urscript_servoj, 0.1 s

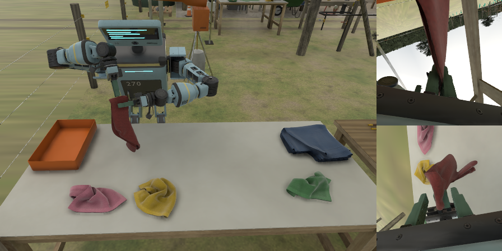R joints 143 28 -86 99 -88 84 -38, 539 -63 382, 47 18 -86, -80 -31 -51, 45. L joints 112 35 -86 104 -159 0 -143, 568 -50 334, 37 -93 3, 80 34 49, 5. Torso joints 410. Base. Camera 1580 203 931, -81 6 -58, 7 100 1
servoj([2.4982, 0.4842, -1.4953, 1.7241, -1.5319, 1.4630, -0.6588]) # right
rq_move(150) # right
servoj([1.9474, 0.6094, -1.5069, 1.8119, -2.7828, 0.0079, -2.5039]) # left
rq_move(243) # left
set_torso([0.410])
set_base([0.000, 0.000, 0.0000])

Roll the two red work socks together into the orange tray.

servoj([2.5217, 0.5659, -1.4675, 1.7901, -1.5259, 1.4782, -0.6696]) # right
rq_move(130) # right
servoj([1.9478, 0.6065, -1.5080, 1.8094, -2.7824, 0.0082, -2.5033]) # left
rq_move(251) # left
